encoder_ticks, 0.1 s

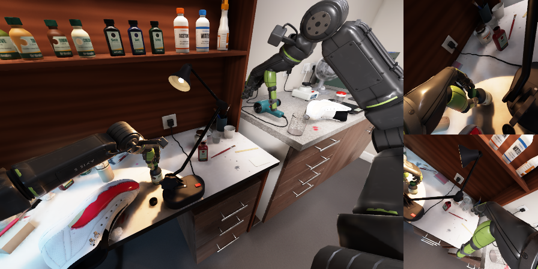R joints 127 76 -82 98 91 -98 22, 417 -419 361, 0 0 -100, 100 0 0, 96, tips 15 -12 123, 21 106 124, 4 106 125, -13 107 122, -28 104 102. L joints 92 5 -92 69 -108 58 -145, 586 -97 105, 0 1 -100, -82 57 0, 22, tips 15 -27 124, 21 -64 126, 4 -64 125, -12 -58 122, -28 -60 109. Torso joints 288. Camera 101 -46 528, 74 -41 -54, -48 -88 0
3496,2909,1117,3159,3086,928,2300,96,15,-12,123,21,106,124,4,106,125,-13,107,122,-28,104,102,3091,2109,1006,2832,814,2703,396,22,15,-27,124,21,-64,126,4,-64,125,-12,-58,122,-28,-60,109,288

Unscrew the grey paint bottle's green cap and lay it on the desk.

3496,2909,1117,3159,3086,928,2300,96,15,-12,123,21,106,124,4,106,125,-13,107,122,-28,104,102,3092,2109,1006,2832,815,2703,396,7,16,-38,121,21,-55,123,4,-59,124,-12,-58,122,-28,-59,109,288
